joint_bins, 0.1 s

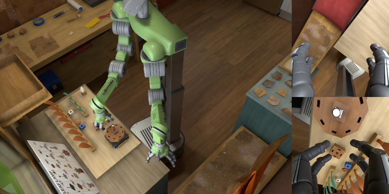R joints -45 3 65 36 45 -134 58, 428 122 147, 2 -9 -100, 82 58 -3, 43, tips 18 -30 147, 18 30 147, -18 29 147, -18 -29 147. L joints 65 -40 81 75 132 132 -154, 237 535 189, 8 18 -98, 77 -64 -5, 126, tips 18 74 147, 18 -74 147, -18 -74 147, -18 74 147. Torso joints 828. Base. Camera 502 1039 1540, -23 -56 -80, -88 46 -6

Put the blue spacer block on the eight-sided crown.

132 127 125 132 128 128 109 87 128 128 128 128 128 128 128 128 128 128 128 128 128 128 128 128 128 128 128 255 128 128 128 128 128 128 128 128 128 128 128 128 128 128 128 128
